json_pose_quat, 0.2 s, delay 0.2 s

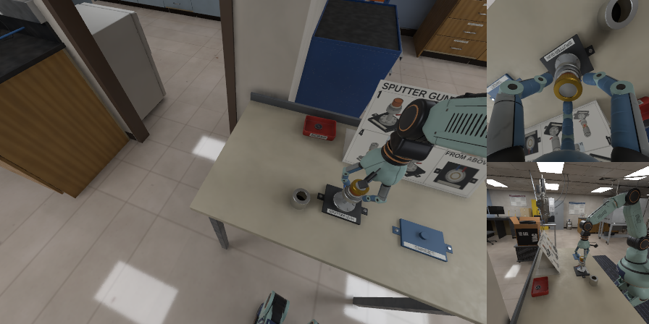R 433 107 133, 0 1 -100, 77 64 0, 54, tips 0 -35 146, 31 17 146, -30 18 147. Base. Camera 34 249 638, 47 30 -83, 54 -84 0
{"arm": {"position": [0.433, 0.107, 0.133], "rotation": [0.001, -0.422, -0.907, -0.002], "gripper": 0.054, "thumb": [0.000, -0.035, 0.146], "index": [0.031, 0.017, 0.146], "middle": [-0.030, 0.018, 0.147]}, "base": [0.000, 0.000, 0.000]}

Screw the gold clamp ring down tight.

{"arm": {"position": [0.434, 0.108, 0.133], "rotation": [0.002, 0.045, -0.999, -0.002], "index": [0.030, 0.018, 0.147]}}
